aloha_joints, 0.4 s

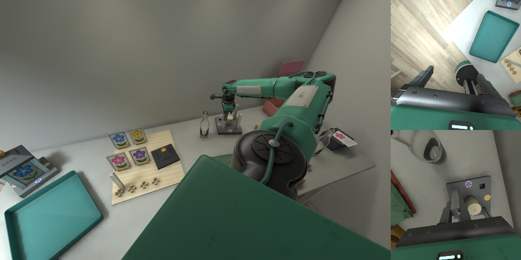R joints 88 102 -110 85 -88 67 -52, 330 -769 131, 1 -1 -100, 56 -83 1, 18. L joints 124 56 -111 92 109 -98 34, 590 383 463, 0 0 -100, 0 -100 0, 110. Torso joints 726. Base. Head -57 44. Camera 98 -70 720, 39 -60 -70, -84 -55 0
[2.172, 0.974, -1.935, 1.598, 1.903, -1.705, 0.587, 1.00, 1.534, 1.780, -1.928, 1.486, -1.532, 1.168, -0.902, 0.16, 0.726, 0.000, 0.000, 0.000, -0.993, 0.775]

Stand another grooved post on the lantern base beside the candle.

[2.172, 0.974, -1.935, 1.598, 1.903, -1.705, 0.586, 1.00, 1.532, 1.775, -1.933, 1.476, -1.521, 1.170, -0.910, 0.32, 0.726, 0.000, 0.000, 0.000, -0.993, 0.775]
